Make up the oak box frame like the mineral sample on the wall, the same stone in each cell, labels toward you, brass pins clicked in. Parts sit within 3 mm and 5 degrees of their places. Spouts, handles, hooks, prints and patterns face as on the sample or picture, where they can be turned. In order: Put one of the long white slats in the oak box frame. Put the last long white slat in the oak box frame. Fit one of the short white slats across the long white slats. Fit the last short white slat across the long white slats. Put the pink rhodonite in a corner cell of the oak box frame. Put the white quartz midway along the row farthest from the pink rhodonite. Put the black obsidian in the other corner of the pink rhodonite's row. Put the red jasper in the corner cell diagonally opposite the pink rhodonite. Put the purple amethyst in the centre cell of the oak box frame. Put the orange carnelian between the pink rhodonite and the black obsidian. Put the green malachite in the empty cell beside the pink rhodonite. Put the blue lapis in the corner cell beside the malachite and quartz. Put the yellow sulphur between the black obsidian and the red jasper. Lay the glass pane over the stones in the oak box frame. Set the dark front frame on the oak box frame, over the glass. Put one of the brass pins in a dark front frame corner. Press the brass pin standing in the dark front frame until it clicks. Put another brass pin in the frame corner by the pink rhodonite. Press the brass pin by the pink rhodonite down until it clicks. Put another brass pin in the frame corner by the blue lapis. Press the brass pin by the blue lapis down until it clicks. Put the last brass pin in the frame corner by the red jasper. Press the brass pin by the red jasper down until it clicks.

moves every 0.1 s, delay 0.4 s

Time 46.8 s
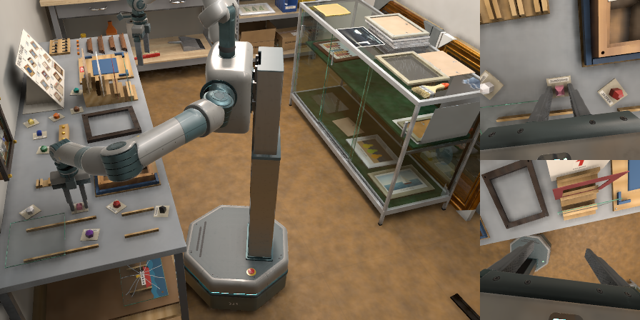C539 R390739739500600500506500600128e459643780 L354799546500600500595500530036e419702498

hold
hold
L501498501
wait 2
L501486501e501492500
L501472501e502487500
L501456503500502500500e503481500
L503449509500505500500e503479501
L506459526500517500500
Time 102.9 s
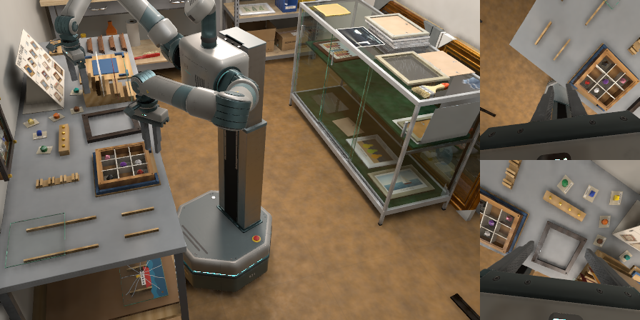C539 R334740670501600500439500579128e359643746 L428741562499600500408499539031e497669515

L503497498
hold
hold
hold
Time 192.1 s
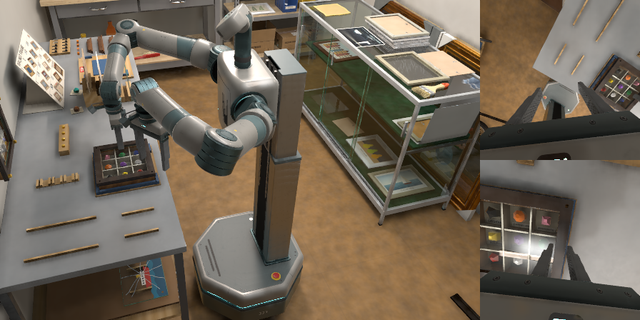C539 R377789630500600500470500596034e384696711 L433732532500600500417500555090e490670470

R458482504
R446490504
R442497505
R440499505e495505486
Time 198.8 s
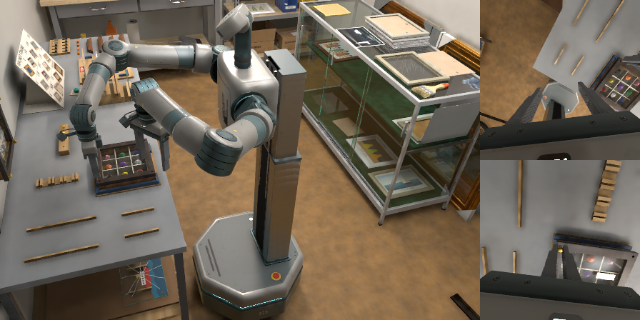C539 R369778570500600500470500596012e383693652 L433732532500600500417500555090e490670470

hold
hold
R501499501
hold
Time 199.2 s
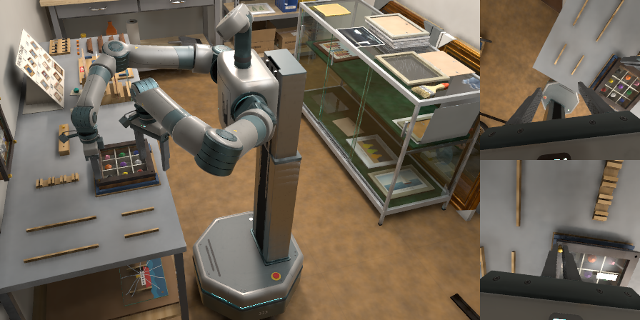C539 R369780570500600500470500596012e383694653 L433732532500600500417500555090e490670470

hold
R501503501
R501508501
R501513501
R501515501
R501516501
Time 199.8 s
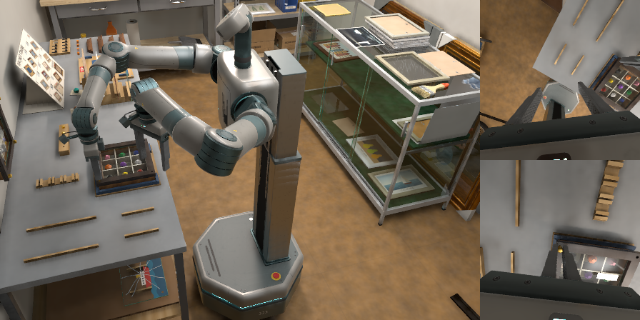C539 R369781570500600500470500596012e382695653 L433732532500600500417500555090e490670470

R501514501
R501515501
hold
hold
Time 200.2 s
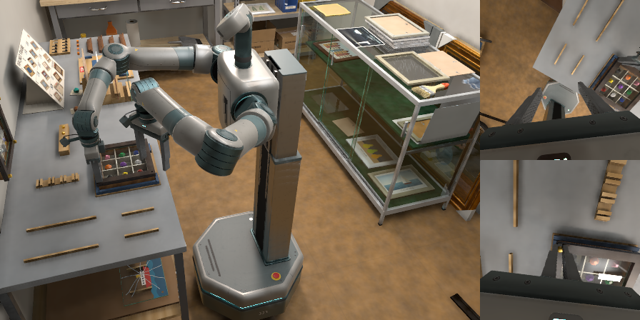C539 R369784570500600500471500596012e382697652 L434732532500600500417500555090e490670470

R501508502
hold
hold
R501504502
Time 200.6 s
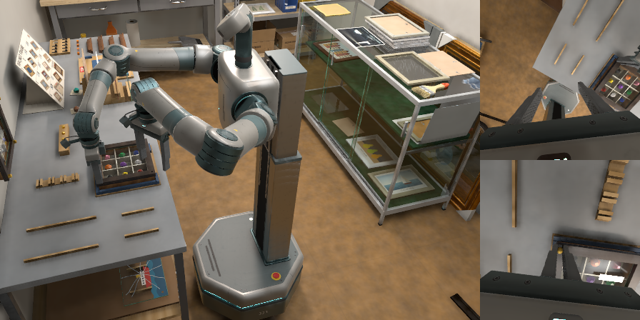C539 R369786570500600500471500596013e382699652 L433732532500600500417500555090e490670470

R501501502e500500497
R501499502e501497497
R501498502e501497497
R501497502e500501498
Re500501498
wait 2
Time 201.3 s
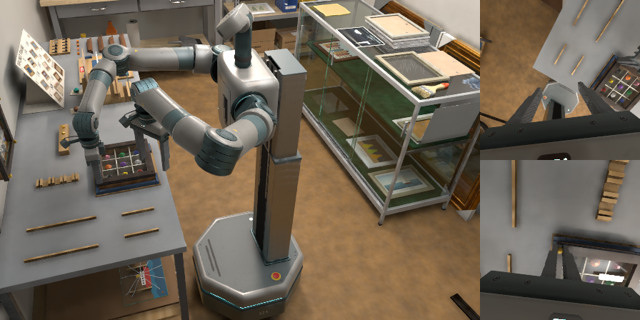C539 R369786570500600500471500596013e382698652 L433732532500600500417500555090e490670470

hold
hold
R501499502
hold
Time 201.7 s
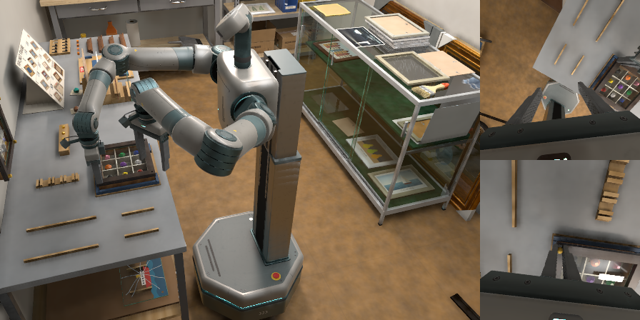C539 R369786570500600500470500596013e382697652 L433732532500600500417500555090e490670470

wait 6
R501499501500500500512
hold
hold
hold
hold
R501494502
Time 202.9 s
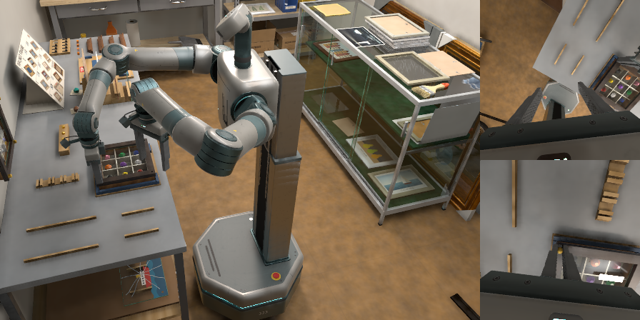C539 R369786570500600499470501596024e382697652 L433732532500600500417500555090e490670470

R501487502501501500500
R501482502
R501483501
R501488501
hold
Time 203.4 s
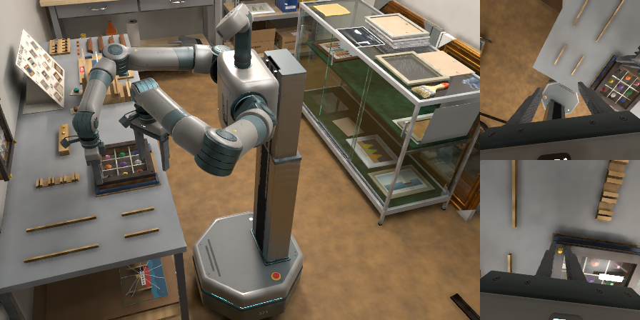C539 R369785570500600500470500596025e382697652 L433732532500600500417500555090e490670470

hold
hold
hold
R501498502500500500476
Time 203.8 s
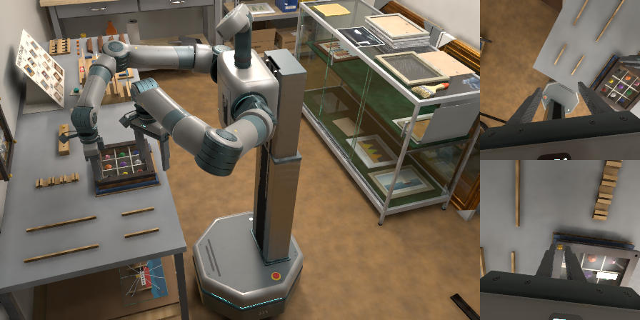C539 R370780570500600500471500596025e383694652 L433732532500600500417500555090e490670470

hold
hold
hold
hold
hold
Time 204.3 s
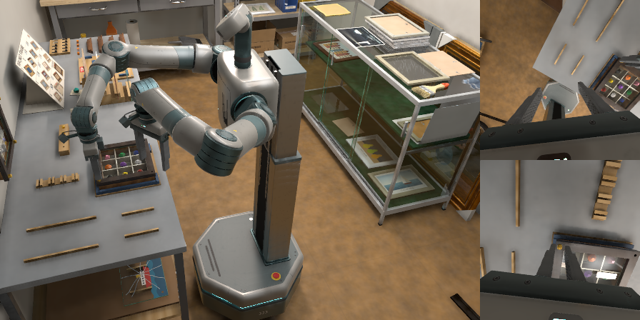C539 R369780570500600501471500596008e383694652 L433732532500600500417500555090e490670470

R501503501
R501507501500499501500
R501509501
R501508501
R501506501
R501509501
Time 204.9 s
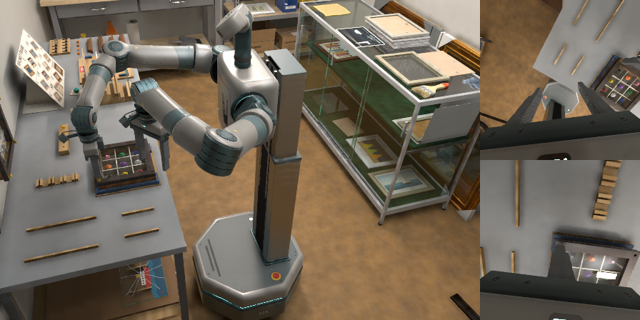C539 R369780570500600501471499596000e383694652 L433732532500600500417500555090e490670470

R501511501
R500512501
R500513502
hold
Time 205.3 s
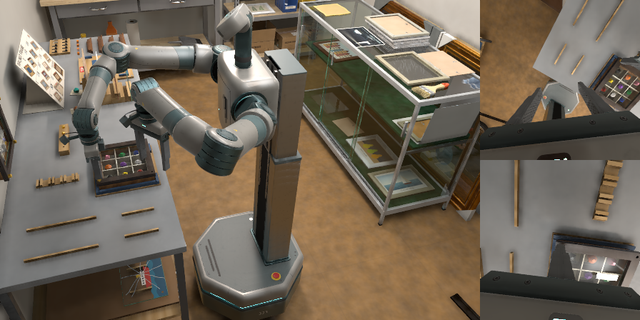C539 R369782570499600501471499596000e383695652 L434732532500600500417500555090e490670470

hold
hold
R499494503
R496484508500500500528e500490506
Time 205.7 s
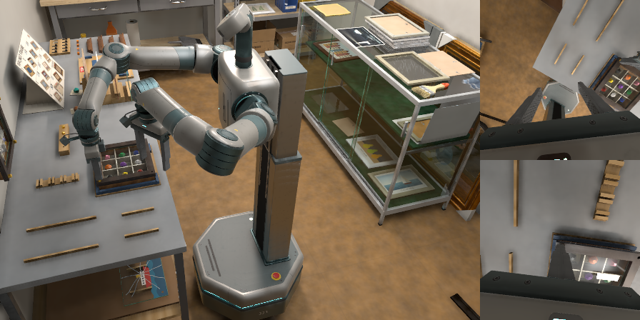C539 R370783570499600501470499596000e383696652 L434732532500600500417500555090e490670470

R484481522e497489519
R473485538499500500500e494492532
R464493550e492500540
R461497554e493503541
R460499553e495504539
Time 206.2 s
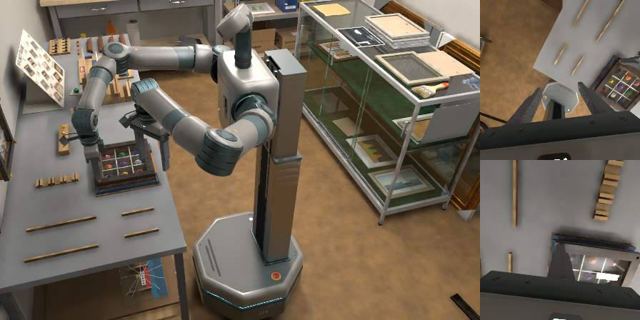C539 R369782571500600501470499596009e382695653 L433733532500600500417500555090e490670470

R460500553
R460499552
R461499553
R461499553e499507529
